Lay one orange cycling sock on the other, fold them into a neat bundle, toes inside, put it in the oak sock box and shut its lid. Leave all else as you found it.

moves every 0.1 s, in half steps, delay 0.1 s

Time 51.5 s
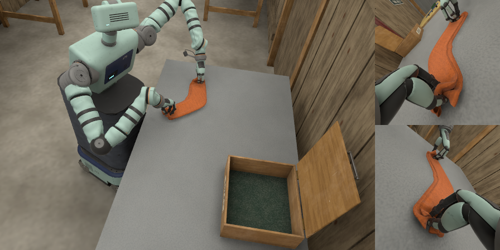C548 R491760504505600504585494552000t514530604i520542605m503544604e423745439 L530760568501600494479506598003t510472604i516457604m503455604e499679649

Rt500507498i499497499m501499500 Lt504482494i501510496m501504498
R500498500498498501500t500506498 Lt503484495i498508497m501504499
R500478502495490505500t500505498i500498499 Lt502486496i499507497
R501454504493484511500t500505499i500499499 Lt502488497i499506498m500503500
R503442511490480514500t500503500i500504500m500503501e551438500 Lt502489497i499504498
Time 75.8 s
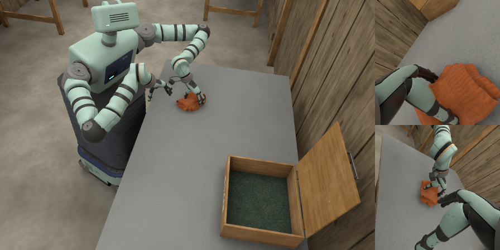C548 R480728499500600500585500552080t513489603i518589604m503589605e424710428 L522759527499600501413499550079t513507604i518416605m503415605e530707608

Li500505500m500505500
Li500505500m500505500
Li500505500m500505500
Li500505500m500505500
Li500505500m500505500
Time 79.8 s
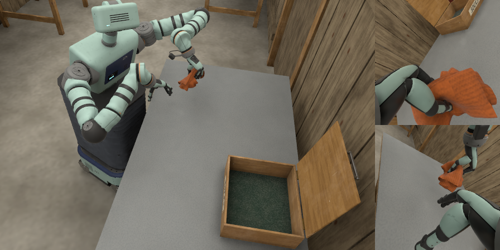C548 R480728499500600500585500552080t513489603i518589604m503589605e424710428 L522722528500600500413500550013t513488605i517464603m503462605e527685610

Lt500488499i500503499m501503499
Lt500488499
Lt500486498m500504498
Lt500485498i499505498m500505498
Lt500485498
Lt501479496i498509495m500507496
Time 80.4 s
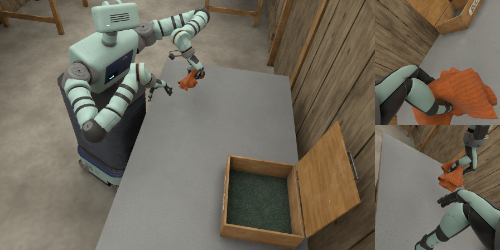C548 R480728499500600500585500552080t513489603i518589604m503589605e424710428 L522723527500600500413500550014t513488605i518463604m504461606e527685609

Lt501476495i498511494
Lt501477495
Li498509495
Lt501481496i498507496m502505497
Lt500485498i499506498m502504498
Lt500486498m501504498
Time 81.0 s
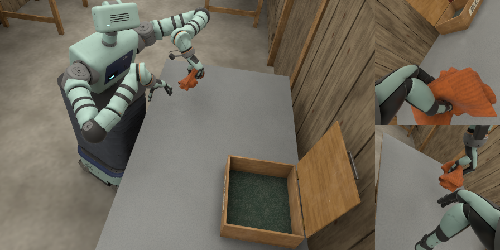C548 R480728499500600500585500552080t513489603i518589604m503589605e424710428 L522723527500600500413500550012t513487605i518463604m503462605e527685609

Lt500484497i498507497m500505497
Lt500486498i497505498m500504498
Lt500488498i497503498
Lt499490499i497503499
Lm500503498
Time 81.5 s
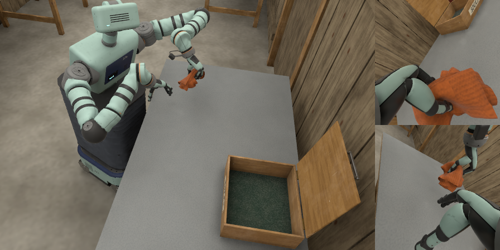C548 R480728499500600500585500552080t513489603i518589604m503589605e424710428 L522723527500600500413500550013t514488605i518463604m504461606e527685609

hold
Lt500483497i499508496m500505497
Lt501479496i499511495m500507496
Lt501478496
Lt501472493i498514492m501509495
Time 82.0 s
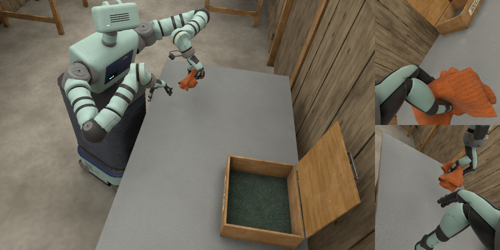C548 R480728499500600500585500552080t513489603i518589604m503589605e424710428 L522723527500600500413500550013t513488605i517463604m504461606e527685609

Lt501475494i499513493m502508496
Lt501478495i499510495m502506497
Lt501482496i499508496m501505497
Lt500484497i499507496m501505497
Lt500487498i499506498m500504498
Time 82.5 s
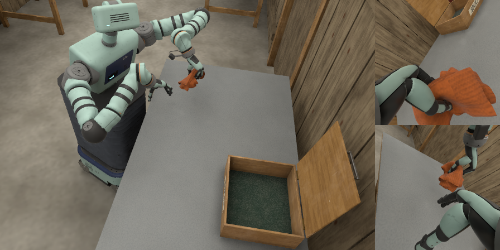C548 R480728499500600500585500552080t513489603i518589604m503589605e424710428 L522723527500600500413500550012t513487605i517463604m504462606e527685609

Lt500489498i499504498
Lt500491499i498503499m500503499
Lt499492499i498502499
Lm500503498
Lt499490499i499504498
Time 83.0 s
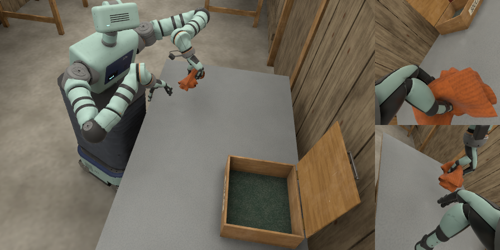C548 R480728499500600500585500552080t513489603i518589604m503589605e424710428 L522723527500600500413500550014t514488605i518462604m503461606e527685609

Lt500487498i500505498m501504497
Lt501480496i499508496m501506496
Lt501474494i498511494m501508495
hold
Lt501475494
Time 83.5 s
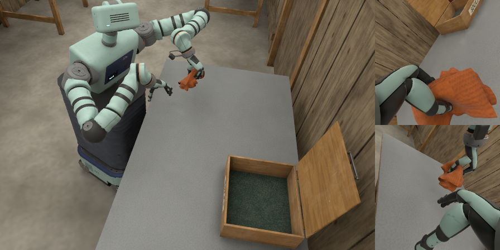C548 R480728499500600500585500552080t513489603i518589604m503589605e424710428 L522723527500600500413500550012t513487604i518464603m504462605e527685609

Lt501477495i498511494m500507496
Lt501481496i498509496m500506497
Lt500484498i499507497m499505498
Lt500485498i499506497
Lt500487498i499505498m500504498
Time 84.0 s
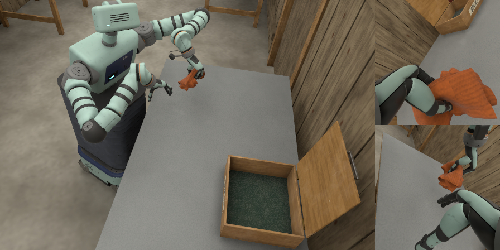C548 R480728499500600500585500552080t513489603i518589604m503589605e424710428 L522723527500600500413500550013t513488605i518464603m503462606e527685609

Lt500489498i499503498
Lt500491499i499503499m502502499
Lt500492499
Lt500488499i499505498m501504498
Lt500480496i498510495m501507496
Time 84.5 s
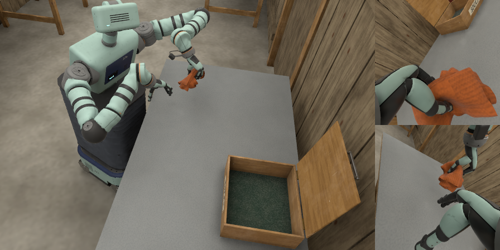C548 R480728499500600500585500552080t513489603i518589604m503589605e424710428 L522723527500600500413500550014t514488605i518462604m504461606e527685609

Lt501474494i498514493m501509495
Lt501475494i498513493m500508495
Li498512494
Lt501478495i498510495m501507496
Lt500482497i499508496m500505497
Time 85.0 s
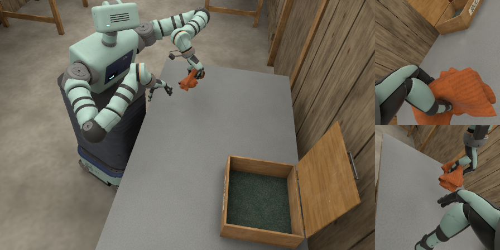C548 R480728499500600500585500552080t513489603i518589604m503589605e424710428 L522723527500600500413500550011t513487605i517463603m505462605e527685609

Lt500484498i499507497
Lt500487498i499505498m501504498
Lt500489498i500503498m500503498
Lt500490499i499503499
Lt500491499i499502499m500503499
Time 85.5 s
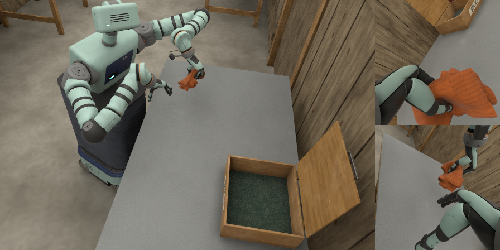C548 R480728499500600500585500552080t513489603i518589604m503589605e424710428 L522723527500600500413500550013t513488605i518463603m504461606e527685609

Lt500489499i499503499
Lt500487498i499505498m500504498
Lt500483497i499508496m501506496
Lt501477495i498512494m501508495
Lt501474494i499513493m501508495
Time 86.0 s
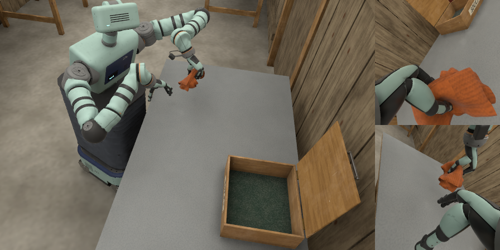C548 R480728499500600500585500552080t513489603i518589604m503589605e424710428 L522723527500600500413500550013t513488605i517462604m504461606e527685609

Lt502470492i498515492m500509495
hold
Lt501477495i498512494m501507496
Lt501482496i499508496m501506497
Lt500489498i499503498m500503498
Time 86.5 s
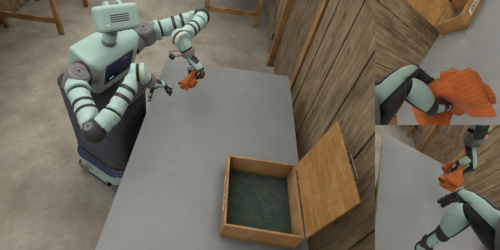C548 R480728499500600500585500552080t513489603i518589604m503589605e424710428 L522723527500600500413500550011t513487605i518464603m504462606e527685609

Lt499495499i501500500m498501499
Lt500491499i501502499m498502499
Lt500486498i500507497m499505497
Lt501480496i498510495m501507496
Lt501478496i497511495m501508496
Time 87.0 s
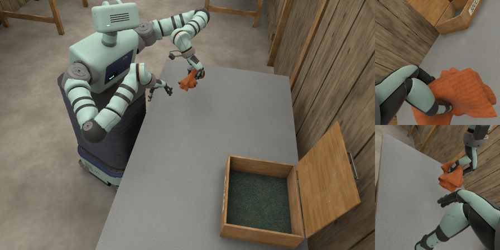C548 R480728499500600500585500552080t513489603i518589604m503589605e424710428 L522723527500600500413500550013t513488605i519462604m503461606e527685609

hold
Lt501475495i497512494m499508496
Lt501477495m498507496
Lt501480496i498508496m498506497 B502497499
Lt500483497i498507497m498505497 B506490497
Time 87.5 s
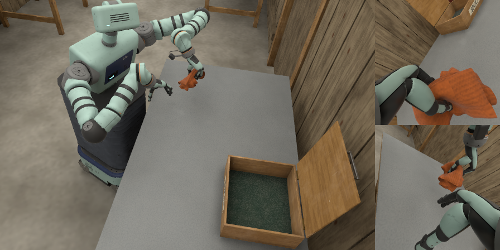C548 R480728499500600500585500552080t513489603i518589604m503589605e424710428 L522723527500600500413500550011t513487605i518464603m506462605e527685609

Lt500485497i499505497m498504497 B513480493
Lt500487498i499504498m500504498 B520469490
L497498489502500500500t500489499i498503499m501503499 B525460487
Lt500491499i498502499 B529454485
Lt499492499m500503498 B531450483
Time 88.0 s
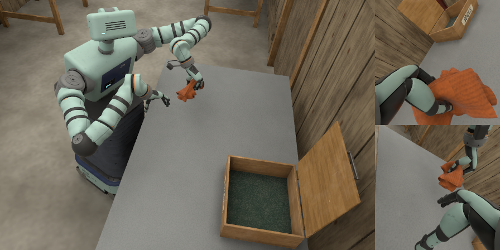C548 R478728477500600500587500549080t513489603i518589604m503589605e419711412 L520723504500600500415500553014t514488605i519462604m504461606e528685589

Lt499493499i499502499m500503498 B532449483
Lt499491499i499502499 B532450483
Lt500487498i499504498m500504498 B530453484
Lt500480497i499507497m500506497 B526458486
Lt501474494i498511494m501508495 B522466489
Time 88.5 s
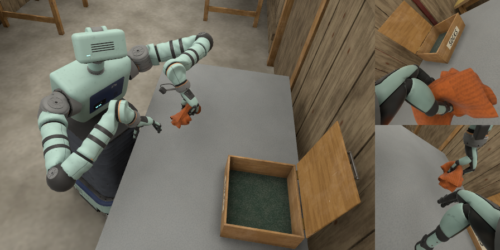C548 R471728439500600500590500543080t513489603i518589604m503589605e409710378 L515723463500600500418500558013t514489605i517464603m503462606e528685549

B516475492
Lt501473493i499513493 B509486495
Lt501475494i498512493 B504494498
Lt500479496i498510495m502506497 B506493497
Lt500484498i499507497m501504498 B513484494
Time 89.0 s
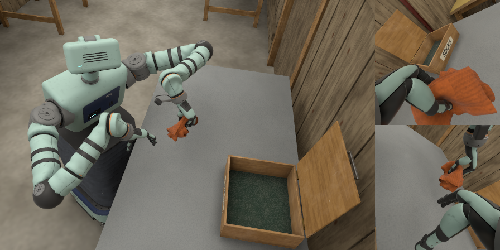C548 R467728427500600500591500541080t513489603i518589604m503589605e404710364 L512722450500600500420500560011t514487605i518463604m503462605e527685531

Lt499488498i499505498m501503498 B521473491
Lt499490498i499503498m500503498 B528465488
Lt499491499i500503499 B533459485
Lt499492499i499502499m501503499 B536454484
Lt499490499i500503499 B538452484
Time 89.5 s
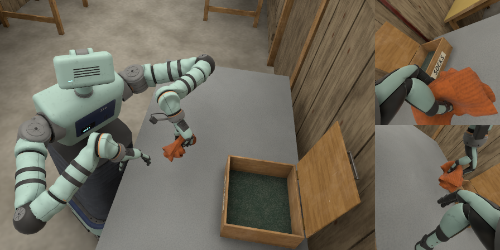C548 R463728399500600500593500537080t513489603i518589604m503589605e396711343 L509723420500600500423500563014t514489605i518463604m503461605e528685504

Lt499487498i499504498m501504498 B538452483
Lt500484498i499506497m500505497 B536455484
Lt500477496i498510495m500507496 B532460485
Lt500473494i498513493m501508495 B527466487
Lt501470491i498516491m502509494 B521473491
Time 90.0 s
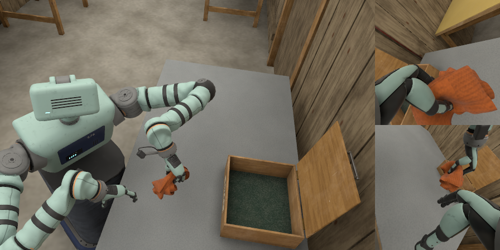C548 R455728364500600500595500531080t513489603i518589604m503589605e385710311 L502723382500600501427500568012t515487605i517462604m503462605e526685465

Lt500474493i498514492m502508495 B514483494
Lt499480496i498510495m502506497 B506493497
Lt498489498i499505497m501503498
Lt498495499i500502499m500502499
Lt498495499i500501499m499502499
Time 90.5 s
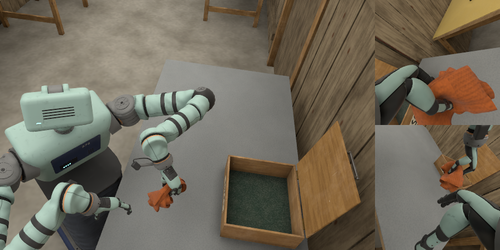C548 R453728356500600500596500530080t513489603i518589604m503589605e381710301 L500723373500600500428500569013t515487605i517462604m504461606e525685452

Lt498491499i500504498m500503498
Lt499485498i499507497m500505497
Lt499478496i498512495m501507496
Lt501469491i497517491m502510494
Lt501468490i497518490
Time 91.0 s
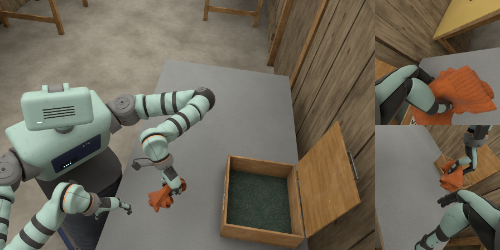C548 R453728355500600500596500530080t513489603i518589604m503589605e381710301 L500723373500600500428500569012t515487605i518462604m503462605e525685451

Lt500473492i498514492m502508495
Lt499480496i499510495m501506497
Lt498489498i499505498m501503498
Lt498492499i500503499m501502499
Lt498494499i501502499m501502499
Lt498492499i501503499
Lt498491499
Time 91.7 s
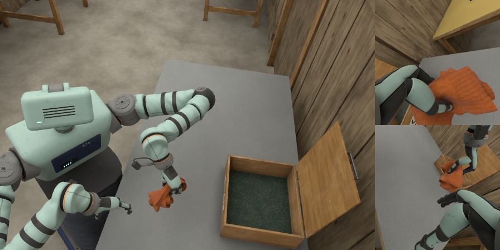C548 R453728356500600500596500530080t513489603i518589604m503589605e381710301 L500723373500600500428500569014t515488605i518462604m503461606e525685451

Lt498489499i499503499
Lt499485498i498506497m501505497
Lt500478496i498510495m502507496
Lt500477495i498511494
Lt500474494i499514493m501508496
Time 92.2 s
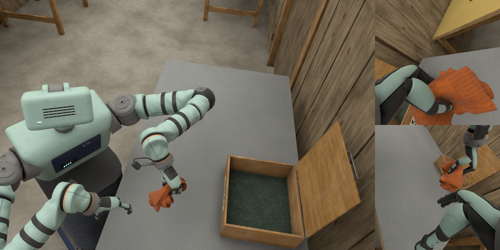C548 R453728356500600500596500530080t513489603i518589604m503589605e381710301 L500723373500600500428500569012t515487605i516462604m503462605e525685451

Lt500475494i498513493
Lt499477495i498512494m499507496
Lt499481496i498509496m500506497
Lt499485497i499506497m500504497
Lt498488498i499504498m501503498
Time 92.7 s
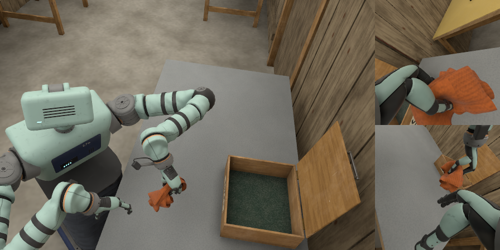C548 R453728356500600500596500530080t513489603i518589604m503589605e381710301 L500723373500600500428500569011t515487605i518463604m503462605e525685451

Lt498490498m499503498
Lt498491499i498503499
Lt498492499m501503499
Lt499488498i499506497m501504498
Lt499482497i499509496m501506497
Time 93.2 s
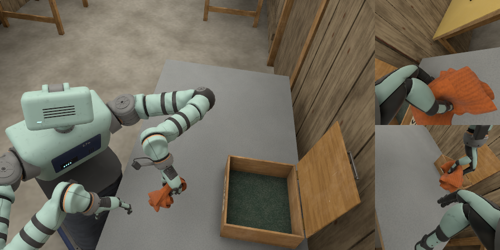C548 R453728356500600500596500530080t513489603i518589604m503589605e381710301 L500723373500600500428500569014t515488605i517461604m504461606e525685451

Lt499479496i499511495m500507496
Lt500471492i498516491m500509494
Lt500470492i498516491
Lt500474493i498513492m502508495
Lt499480496i499509495m500506497
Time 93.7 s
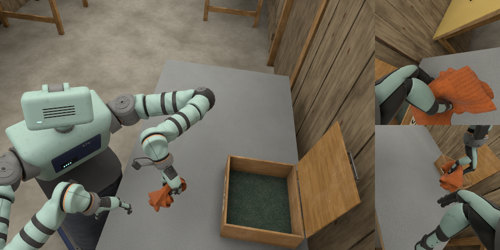C548 R453728356500600500596500530080t513489603i518589604m503589605e381710301 L500723373500600500428500569011t515486605i517463604m504462605e525685451

Lt499489498i499504498m500503498
hold
Lt499485497i499508496m502504497
Lm501505497
Lt499483497i500510496m500506497
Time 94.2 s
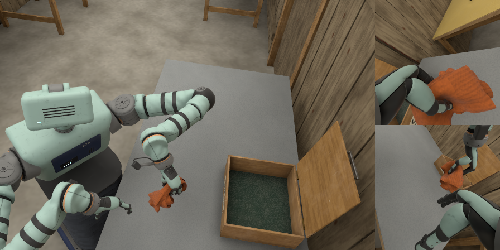C548 R453728356500600500596500530080t513489603i518589604m503589605e381710301 L500723373500600500428500569012t515486604i516462604m504461605e525685451

Lt499480496i500512495m500507497
Lt500478495i500513494m500507496
Lt500480495i500512494
Lt499482497i499508496m501505497
Lt499486498i499505498m501504498
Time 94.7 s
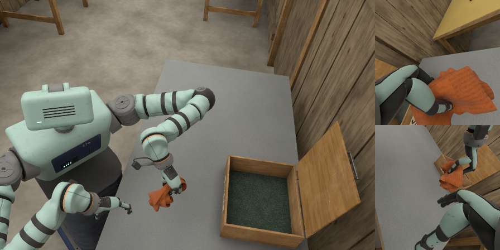C548 R453728356500600500596500530080t513489603i518589604m503589605e381710301 L500723373500600500428500569011t515487605i518463604m503462605e525685451

Lt498495500i500501500m501501500
Lt498496500
Li500501499
hold
Lt498475499i500487502m500491499
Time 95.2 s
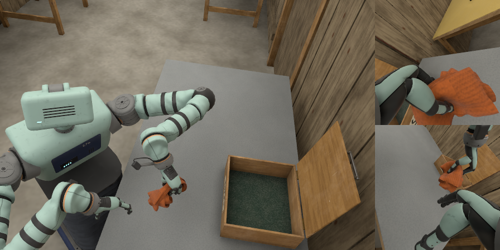C548 R453728356500600500596500530080t513489603i518589604m503589605e381710301 L500723373500600500428500569015t514490605i518463604m503461606e525685451

Lt498470498i500484503m500489499
Lt499468496i499485501m501489498
Lt499474494i498494498
L514496510t499478493i499501497m501502497
L548496530t498481494i499506498m500506498
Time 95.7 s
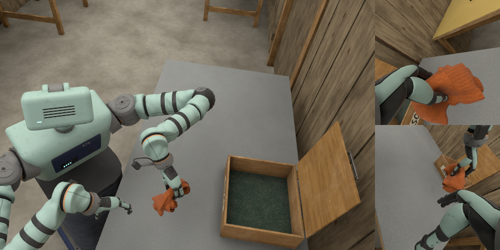C548 R453728356500600500596500530080t513489603i518589604m503589605e381710301 L500723373500600500428500569013t514469606i517443606m504444606e525685451

L575498545i500509498m500509497
L589498549t498483493i500512498m500512497
L592496545t498484493i501514498m500514497
L593496542i500515497m500515496
L594496538t499482494i500507497m500505497
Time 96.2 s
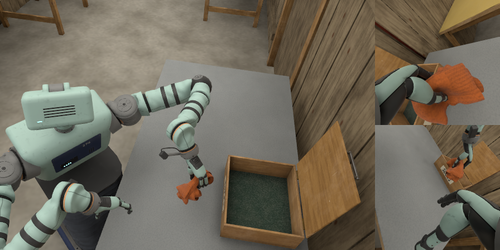C548 R453728356500600500596500530080t513489603i518589604m503589605e381710301 L520723384500600500428500569012t513469606i517444606m503445606e523688472

L597496534t501477493i500509497m501505497
L598498528t501474491i500510496m501506497
L599498525t501475491i500512496
L599496518t501477491
L598496512t501479492i500512496m500508497
